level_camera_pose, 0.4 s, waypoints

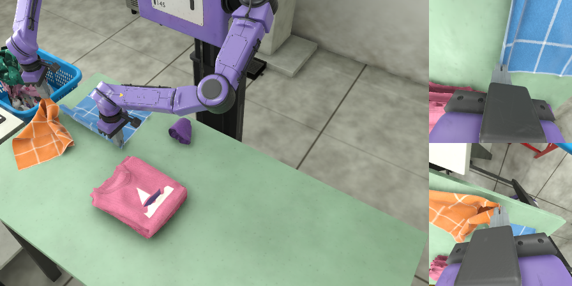R -611 966 1056, 2 100 -1, 4 1 100, 2. L -328 1010 870, -3 100 2, 54 0 84, 2. Base. Camera 1835, 0 76 65, 100 0 0
R347741514502600499504501600002 L418752468497600502554500584002 B500500500

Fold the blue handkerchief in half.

R345742515500600500502500600000 L420753466500600501554500584000
